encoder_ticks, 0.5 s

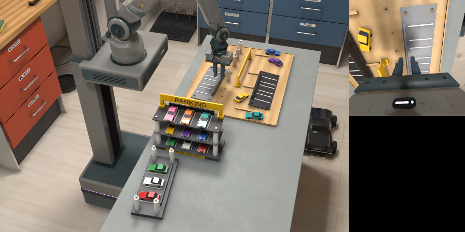R joints 5 36 20 125 -31 22 -45, 456 85 891, 1 1 -100, -100 8 -1, 20. Torso joints 589. Base. Camera 801 -1412 2041, -26 69 -67, 95 32 -4
2102,2462,2271,3474,1692,2300,1538,20,589,0,0,2048

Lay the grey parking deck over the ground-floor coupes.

2055,2519,2216,3463,1658,2250,1572,20,589,0,0,2048
